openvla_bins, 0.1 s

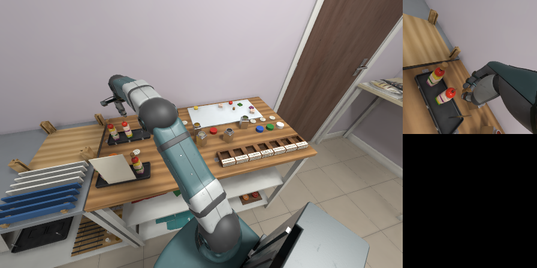R -422 -110 820, 0 72 70, -64 -54 55, 9, tips 14 35 124, 24 57 125, 6 61 125. Base. Head -42 44. Camera 1521, 0 -72 -69

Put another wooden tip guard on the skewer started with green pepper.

125 130 127 128 127 127 0 128 128 128 128 128 128 128 128 128 128 128 128 128 128
